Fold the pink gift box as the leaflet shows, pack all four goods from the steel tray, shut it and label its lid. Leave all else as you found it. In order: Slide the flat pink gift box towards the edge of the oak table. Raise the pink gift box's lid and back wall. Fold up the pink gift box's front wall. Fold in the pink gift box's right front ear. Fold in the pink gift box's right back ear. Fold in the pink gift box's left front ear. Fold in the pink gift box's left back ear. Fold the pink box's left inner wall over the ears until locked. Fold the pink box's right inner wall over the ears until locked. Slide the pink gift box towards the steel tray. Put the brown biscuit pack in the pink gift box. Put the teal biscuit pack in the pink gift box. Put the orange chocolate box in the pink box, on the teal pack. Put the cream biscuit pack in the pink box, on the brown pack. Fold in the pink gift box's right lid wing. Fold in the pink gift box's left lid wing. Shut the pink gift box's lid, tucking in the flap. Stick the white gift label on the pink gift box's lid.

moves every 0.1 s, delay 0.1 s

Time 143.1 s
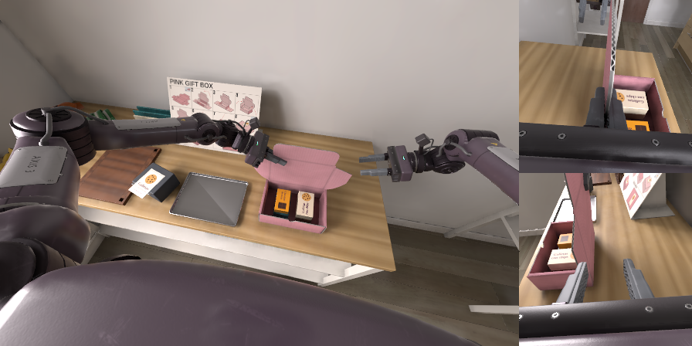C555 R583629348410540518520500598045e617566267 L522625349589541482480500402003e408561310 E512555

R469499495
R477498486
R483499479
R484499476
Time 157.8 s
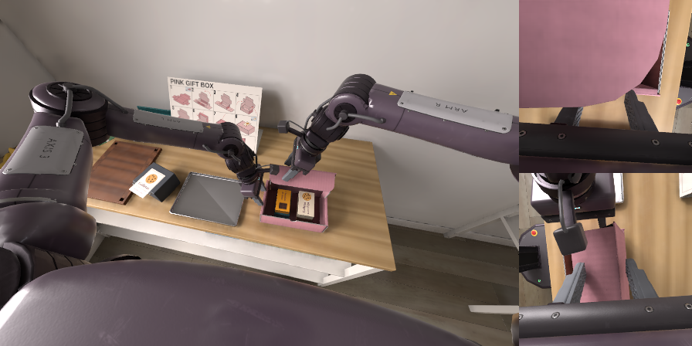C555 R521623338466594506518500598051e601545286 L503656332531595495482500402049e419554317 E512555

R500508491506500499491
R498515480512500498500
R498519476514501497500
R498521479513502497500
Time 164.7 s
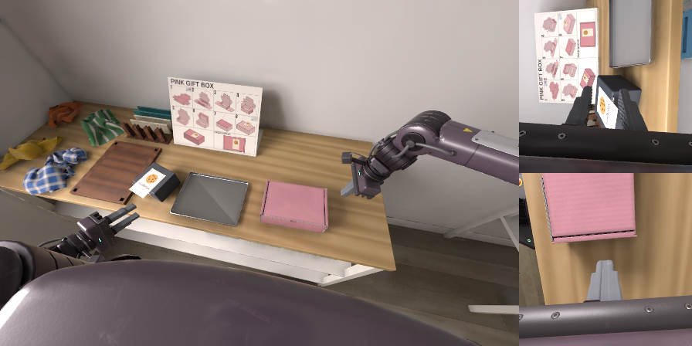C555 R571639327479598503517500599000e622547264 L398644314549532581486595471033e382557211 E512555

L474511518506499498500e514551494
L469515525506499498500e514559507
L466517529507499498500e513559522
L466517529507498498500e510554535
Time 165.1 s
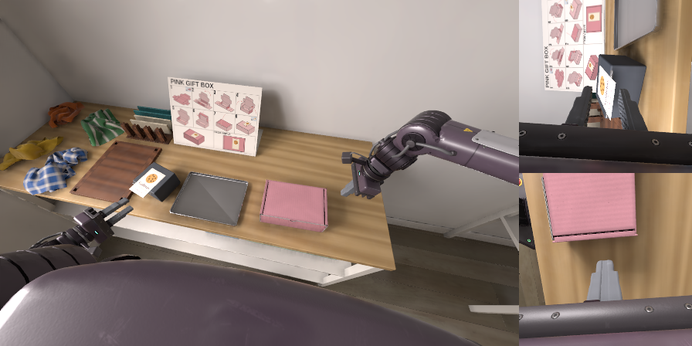C555 R571639327479598503517500599000e622547265 L384650324549522584489598481033e388582215 E512555

L479511519505499498500e506534529
L493502507
hold
hold
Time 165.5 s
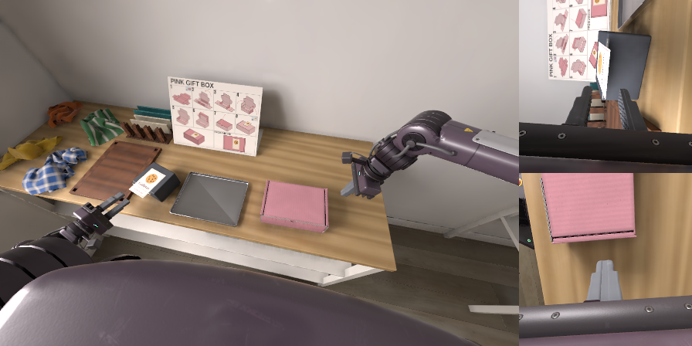C555 R571639326479598503517500599000e622547264 L379653329549517586491599485033e389590221 E512555

L501499498
hold
R501500500
R503501500 L501500500
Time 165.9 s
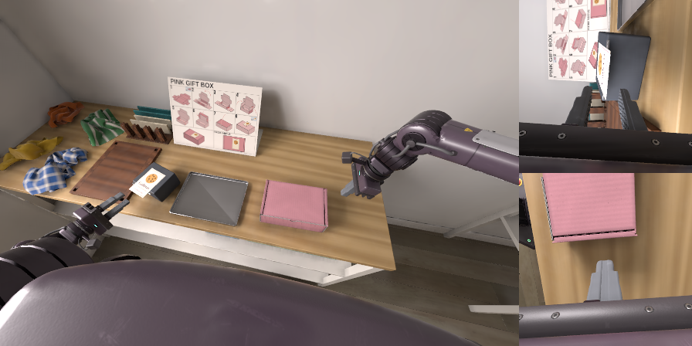C555 R571639327479598503517500599000e622547264 L379653329549517586491598485033e389590222 E512555

hold
hold
hold
hold
L511501508500499500497
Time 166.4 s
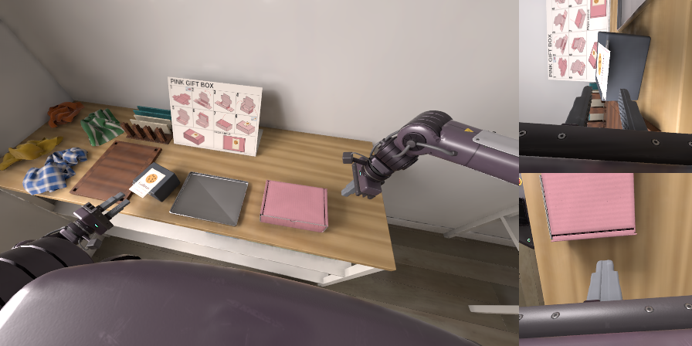C555 R571639327479598503517500599000e622547264 L379653329549517586491598485033e389590222 E512555

L520502516500498500500e511516502
R502500499 L520501516e512517503
L516500512e507511504
L508499505e503505503
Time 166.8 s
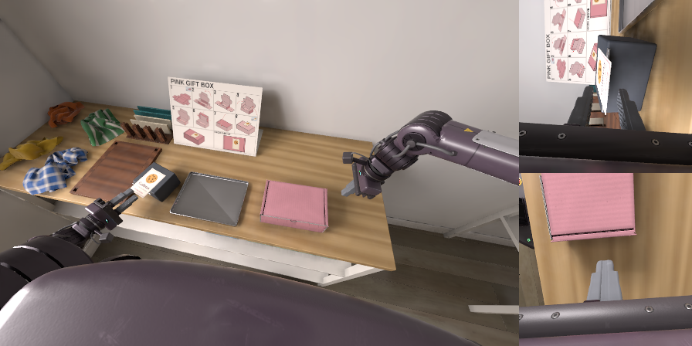C555 R571639327479598503517500599000e622547264 L386654336547517586492599485030e393596223 E512555

hold
L500499499
L500500499500500500470
L501499499
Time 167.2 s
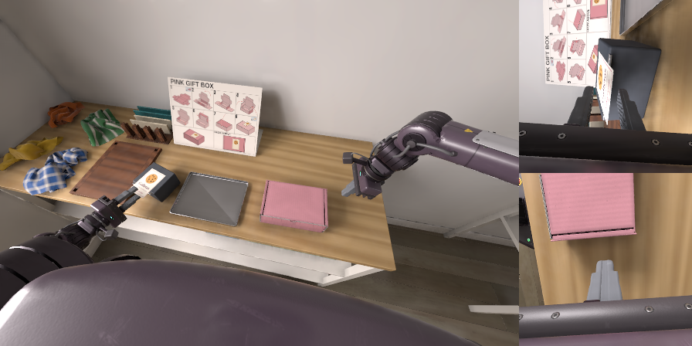C555 R571639327479598503517500599000e622547264 L387654337547517586492598485030e394597223 E512555

hold
hold
hold
hold
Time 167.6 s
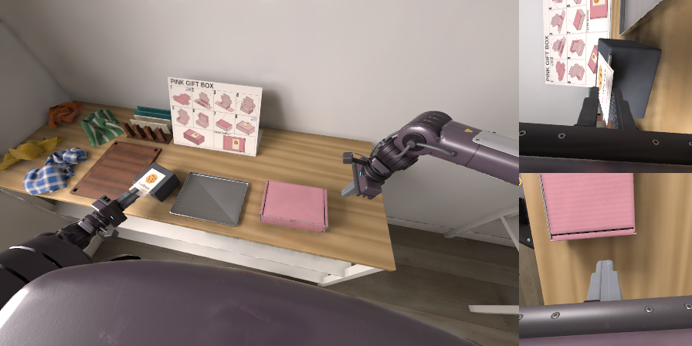C555 R571639327479598503517500599000e622547264 L387654337547517586492598485002e393596223 E512555

hold
hold
L498497495
L497493491
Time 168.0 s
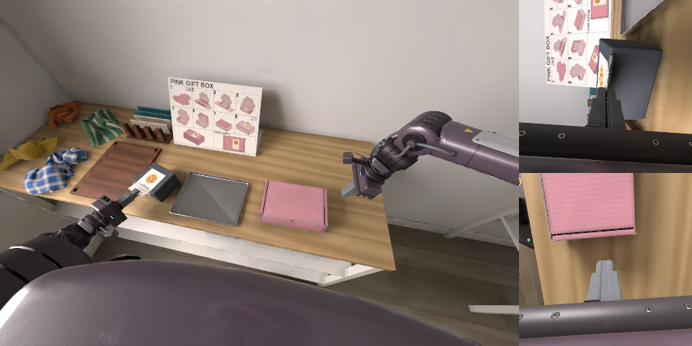C555 R571639327479598503517500599000e622547264 L387654337547517586492599485000e393596223 E512555

L498485487
L499477486
L502470484
L504467484
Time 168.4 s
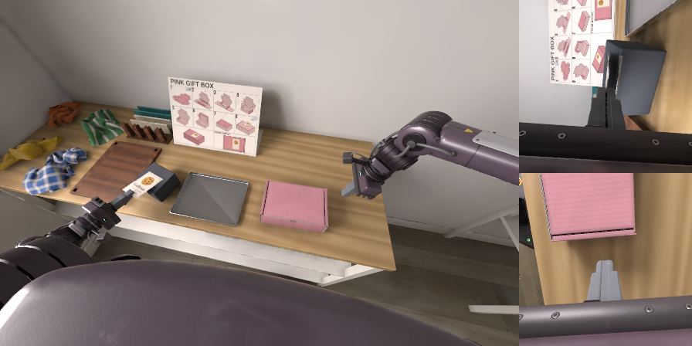C555 R571639327479598503517500599000e622547264 L386647331547518586491598485000e395592214 E512555

L503478490
hold
L500499500
hold
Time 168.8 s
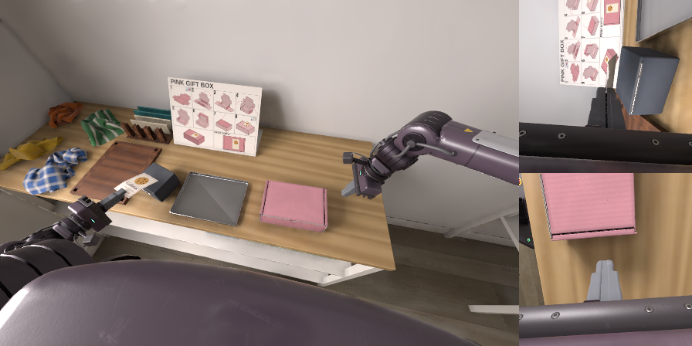C555 R571639327479598503517500599000e622547265 L387639328547518586491598485000e395590211 E512555

L503498501e497497500
L519491508496502499500e494491499
L536483517491503499500e488483501
L543479522489504499500e482477506
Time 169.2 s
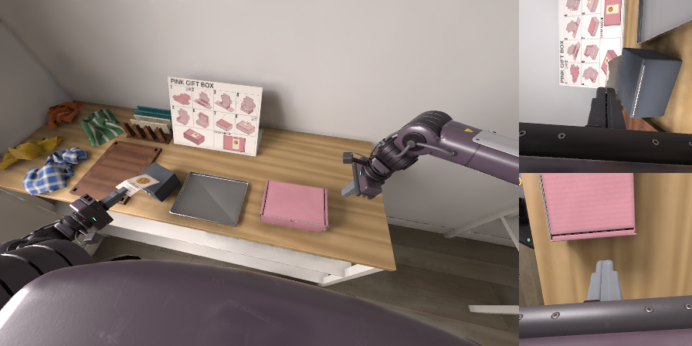C555 R571639327479598503517500599000e622547264 L392637331549521585492598480000e393586211 E512555

L543479522488504499500e477473513
L543480522488504499500e478477518
L543480521489503499500
L542479521489503499500
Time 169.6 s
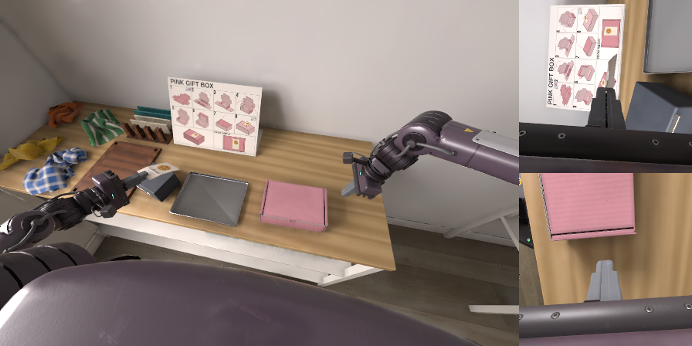C555 R571639327479598503517500599000e622547264 L411628342554535576492593463000e384577217 E512555

L542478520489504499500
L543480518489504499500
L543483515490503499500
L544488508494501500500e489485532
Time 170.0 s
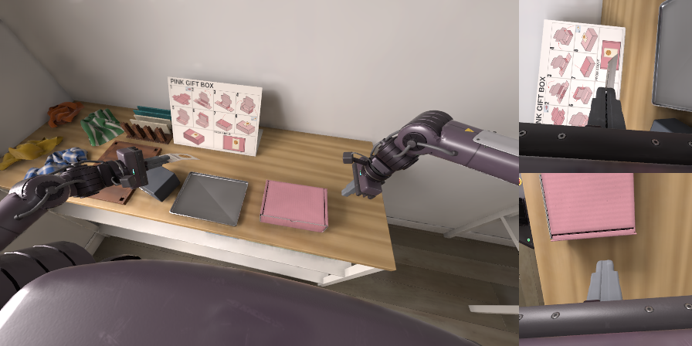C555 R571639327479598503517500599000e622547264 L430619351559546567492585449000e377573232 E512555

L545493500498499501500e490477526
L546499490502497501500e491473520
L547503484504496502500e493474523
L548506481505495502500e495474535
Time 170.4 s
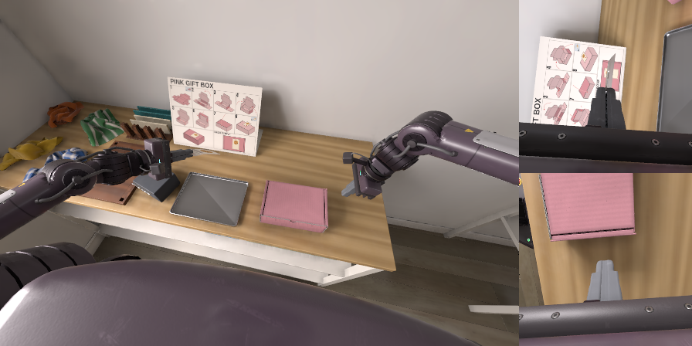C555 R571639327479598503517500599000e622547264 L449618350557548567492584447000e373563241 E512555

L547507482506495502500e498475550
L547508481505495502500e505479566
L547506481505495502500e517488580
L547506481506495502500e529506583
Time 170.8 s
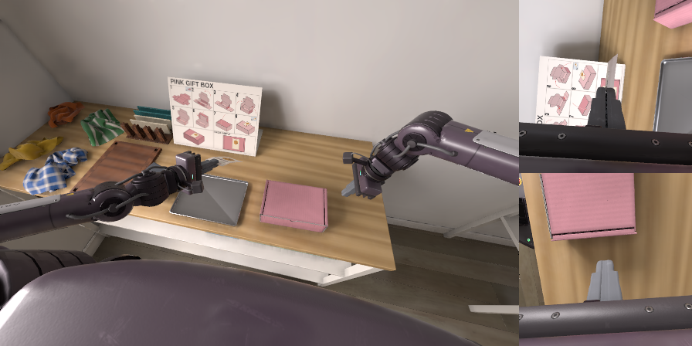C555 R571639327479598503517500599000e622547264 L470621343550545574492588452000e375554269 E512555

L548506481506495501500e540529578
L548506480505495501500e551551565
L546507481505495501500e556568543
L538508484505495501500e553569522
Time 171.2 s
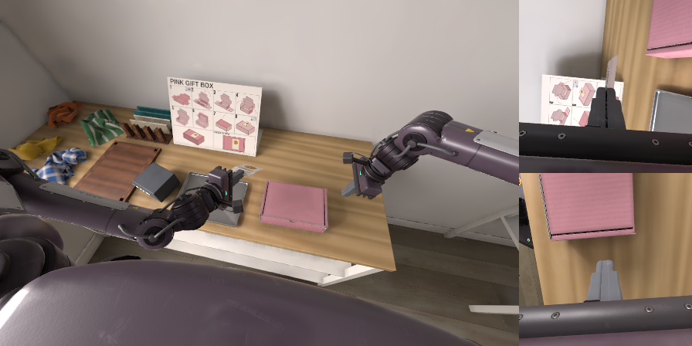C555 R571639326479598503517500599000e622547263 L491625335543541581493591458000e395574296 E512555

L528507487504495501500e545559505
L525506489504495501500e536557486
L524507490505495501500e528559466
L523509490505495501500e526556455
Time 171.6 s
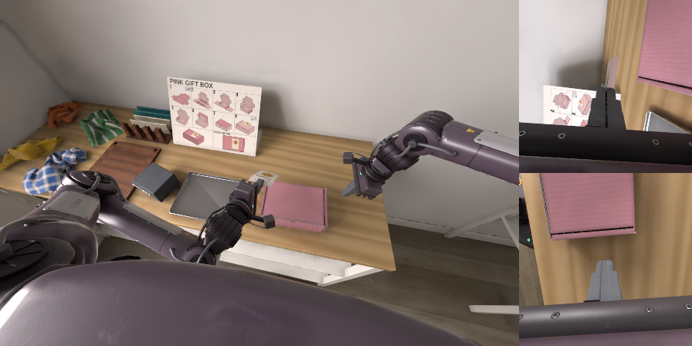C555 R571639326479598503517500599000e621547263 L505628330537537585494593463000e411600290 E512555

L522510490505495501500e527547454
L526511489506495501500e535541453
L532513487506494501500e544536450
L535514486506493501500e549529449
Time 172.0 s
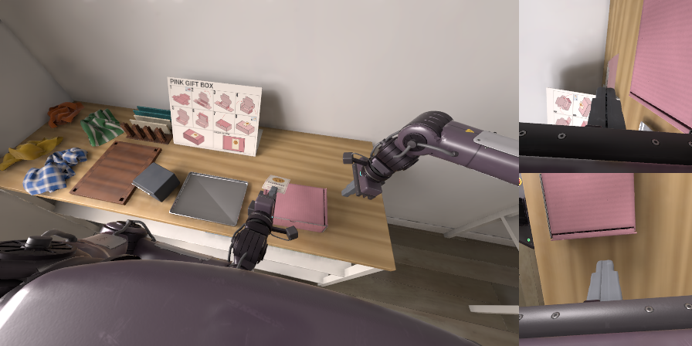C555 R571639327479598503517500599000e621547264 L516634326529531591495595469000e427619269 E512555

L536514485506493501500e550520450
L536514485507494501500e551512451
L534513485506494501500e550504454
L522509489504496500500e534499470
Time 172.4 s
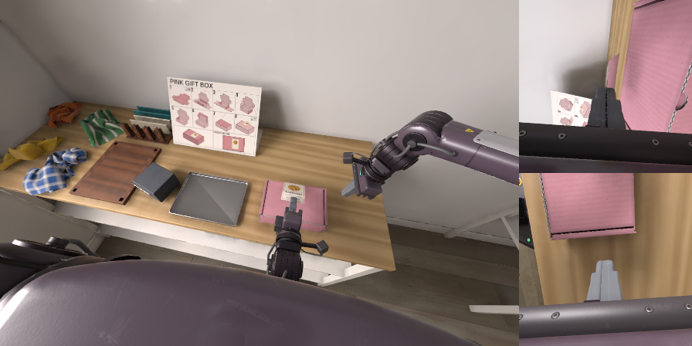C555 R571639327479598503517500599000e621547264 L532640320518523596496597478000e449625247 E512555

L508503495
hold
R497499500
hold
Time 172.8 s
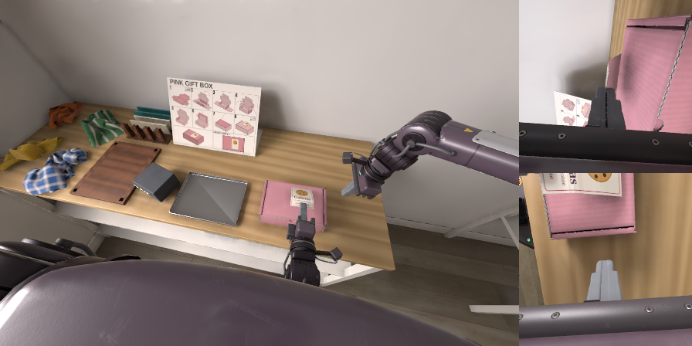C555 R571639327479598503517500599000e621547264 L536642319516521597497598480000e452625245 E512555

hold
hold
hold
hold
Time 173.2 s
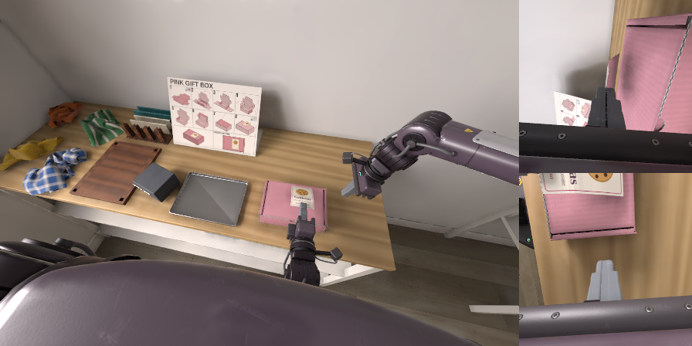C555 R571639327479598503517500599000e621547264 L536642318516521597497598480000e452625245 E512555

L497500500
hold
hold
hold
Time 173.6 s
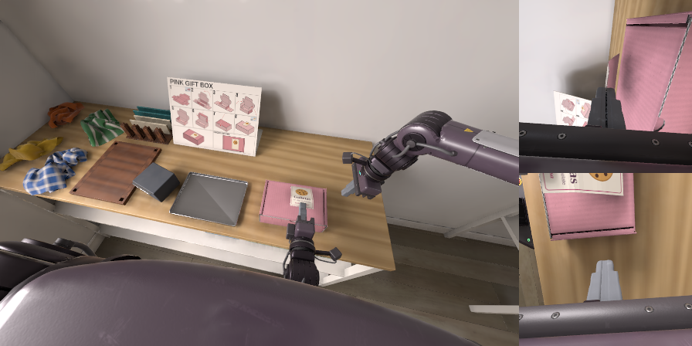C555 R571639327479598503517500599000e621547264 L536642319516521597497598480000e452625245 E512555

R484501505500500498500 L499505499500499500500
R468503511500500496500e480498530 L499510499e506499492
R461504514499500495500 L498511499500499500500e505499489
R461503514499500495500 L498511498e504499491
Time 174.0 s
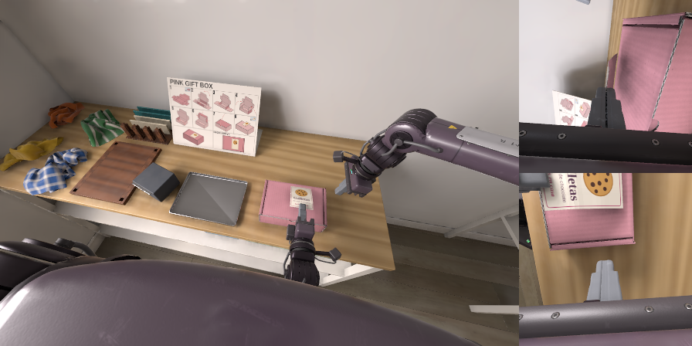C555 R562640330483598503517500599000e613547274 L535645319515521597497598480000e453625242 E512555

R463504512499500495500 L499510497e503499492
R467503511500500496500 L500510496e503499491
R479501507 L499509496e502499492
R490502502500500499500 L499508495e502499493
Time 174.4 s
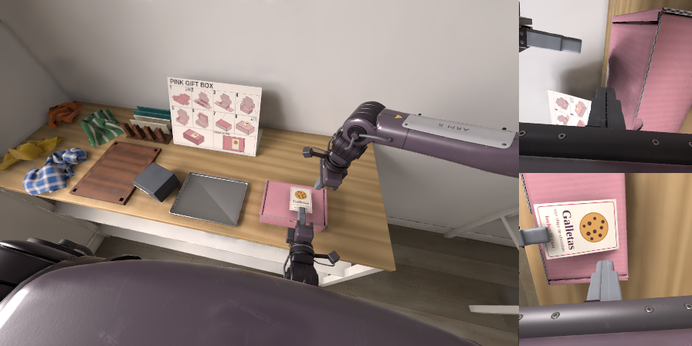C555 R547642335489599502516500599000e603547284 L536650317515521597497598480000e455624238 E512555

R486516500 L499505496e501499496
R477529501
R480527502
R490518501
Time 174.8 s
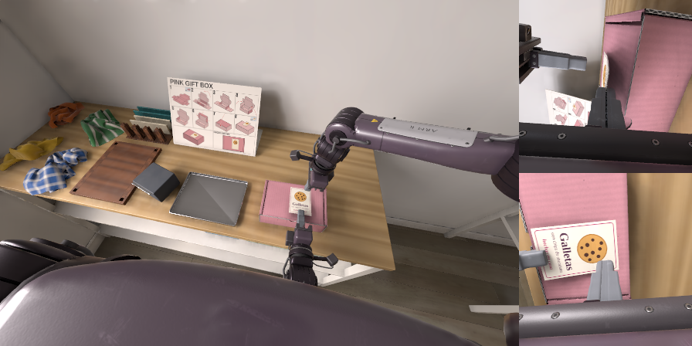C555 R540651336490599501516500599000e596553289 L536652317515521597497598480000e455624237 E512555

R497513499
R500511498
R500506499
L500499499500500500513
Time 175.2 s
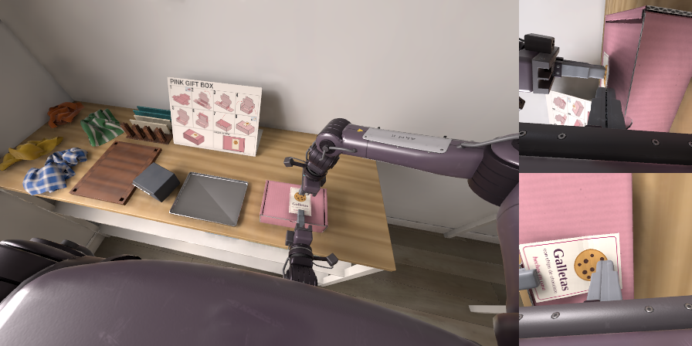C555 R539656337490599502516500599000e595555290 L536652317515521597497598480000e455624237 E512555

hold
hold
L499500499
hold
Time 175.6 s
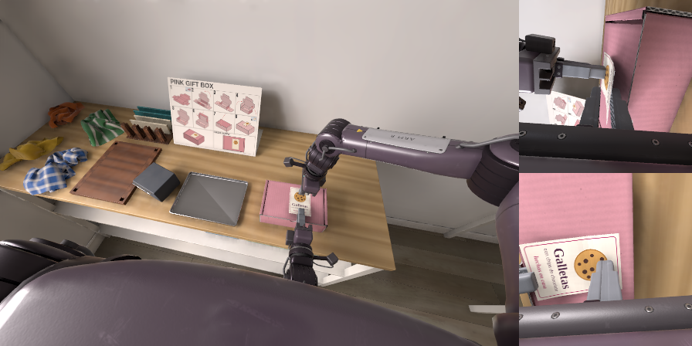C555 R539656337490599502516500599000e595555290 L536652317514521597497598480013e455624237 E512555

hold
hold
L496498493e497499491
L494497487e495498481
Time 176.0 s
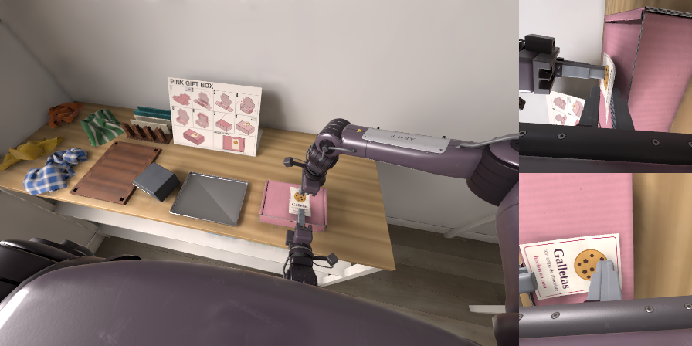C555 R539656337490599502516500599000e595555290 L536652317515521597497598480013e455624235 E512555

R500503499 L492496484e493496478
L489495485e492495478
L487493483e489494477
L483491483500500500509e483494478
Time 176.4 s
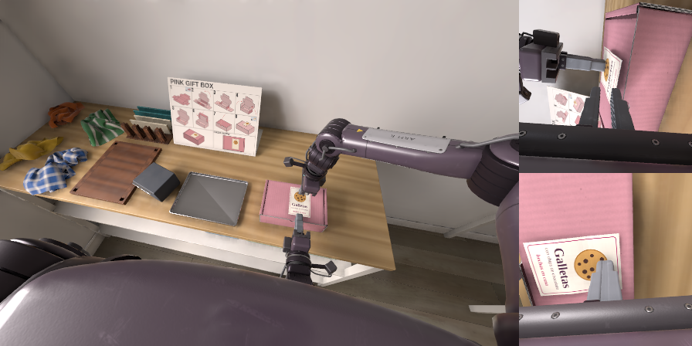C555 R539656337490599502516500599000e595555290 L532650310515521597497598479013e451622225 E512555

L473488490497503500500e467495486
R500502499 L462486498494505499520e450495496
R500496498 L457485501493505499500e445493502
R499491494 L456484502492505500538
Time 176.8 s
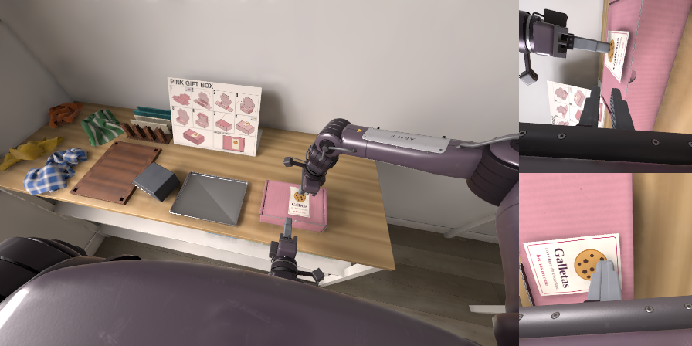C555 R539656337490599502516500599000e596555290 L519645306520527594496596473026e432619222 E512555

R496490481 L457484503491505500500
R495495468 L460485503491505499500
R497499475 L476489502495503499500e469490516
Le489501519
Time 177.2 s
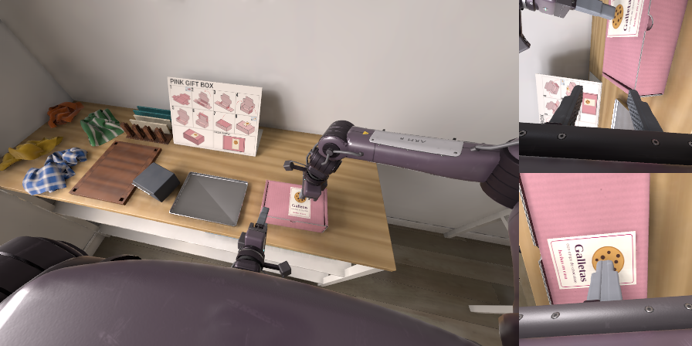C555 R538653328490599502516500599000e601554287 L502638308527539588494592461057e412613225 E512555

L500500501500500500523e498504519
R500505501 L490497502497501500500e485496519
R499512499 L472489504493503500500e464481520
R499511498 L471488503493503500500e465478516
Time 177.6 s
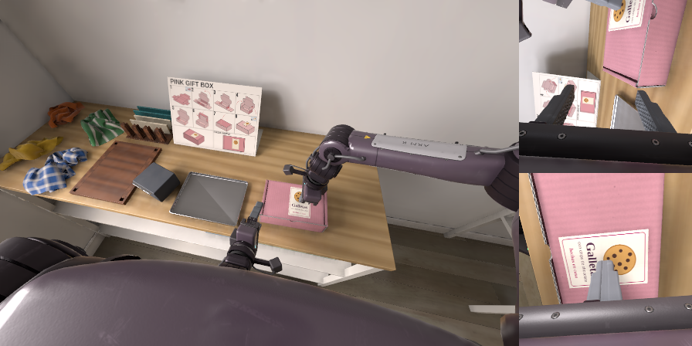C555 R538655327490599502517500599000e599556287 L497637308528542586494590458080e402609233 E512555

L485494500
R499499498
R499492497
R498490487
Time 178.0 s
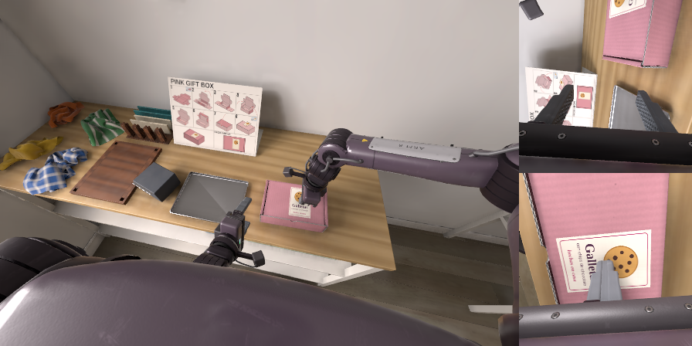C555 R538656327490599502516500599000e600555287 L492634309530546583493588454080e399606235 E512555

R495494471e510496493
R495503471e507499495
R498511485e502506498
R500512497e498507501
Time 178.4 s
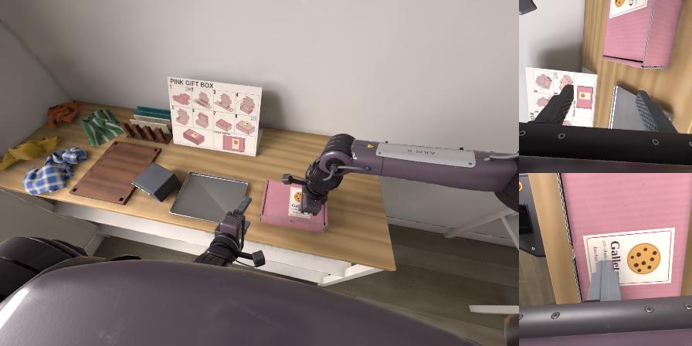C555 R537655318490599502516500599000e603556285 L492634309530546584493588454080e399606235 E512555

R500506501
hold
hold
hold
